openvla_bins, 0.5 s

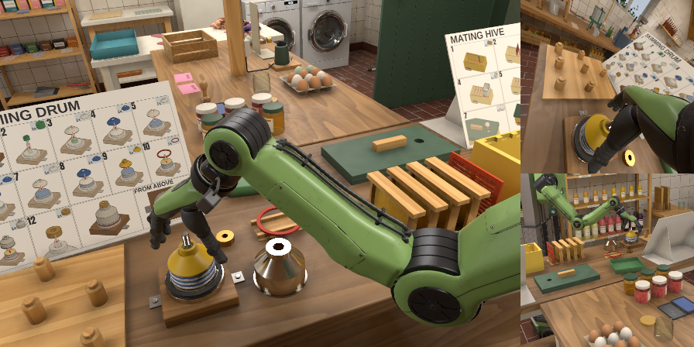R -114 118 591, 7 85 52, -92 -15 37, 96, tips 15 -12 123, 21 106 124, 4 106 125, -13 107 122. Base. Camera 1362, -7 -85 -52

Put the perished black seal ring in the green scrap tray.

131 159 147 128 128 128 255 128 128 128 128 128 128 128 128 128 128 128 128 128 128 128
